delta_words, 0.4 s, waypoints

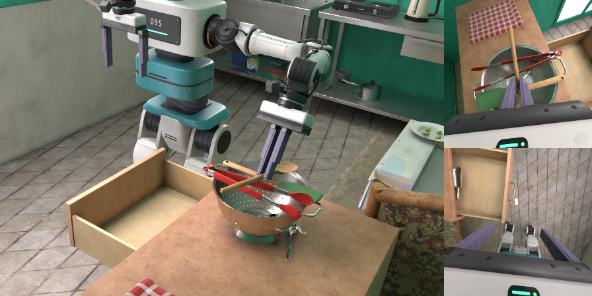R -260 480 1365, 0 100 0, -84 0 54, 128. L 145 581 962, -28 87 -41, -75 7 66, 10. Camera 1597, 3 47 88, 100 -7 0

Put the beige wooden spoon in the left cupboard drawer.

R right 0 L up 7 tipaway 0 close 10
